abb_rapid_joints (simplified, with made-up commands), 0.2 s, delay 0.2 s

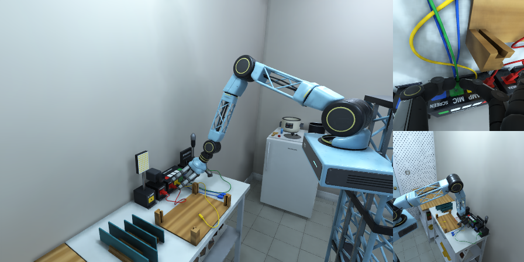R joints 34 65 17 106 -12 -16 -88, 763 -186 43, 52 7 -85, 28 93 24, 6, tips 0 -17 160, 30 127 155, 0 11 160, -30 126 156. Torso joints 757. Camera 382 921 710, 27 -92 -28, -96 -29 1
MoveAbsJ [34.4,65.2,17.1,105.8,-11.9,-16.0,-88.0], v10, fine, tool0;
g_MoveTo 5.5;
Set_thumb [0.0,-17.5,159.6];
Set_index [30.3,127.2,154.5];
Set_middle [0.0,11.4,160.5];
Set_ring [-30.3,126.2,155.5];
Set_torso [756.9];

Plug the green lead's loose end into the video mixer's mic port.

MoveAbsJ [34.2,65.4,17.2,105.1,-11.9,-15.6,-87.9], v20, fine, tool0;
g_MoveTo 0.0;
Set_thumb [0.0,-5.5,151.6];
Set_index [30.3,126.8,155.1];
Set_middle [0.0,-4.8,150.9];
Set_ring [-30.3,126.5,155.3];
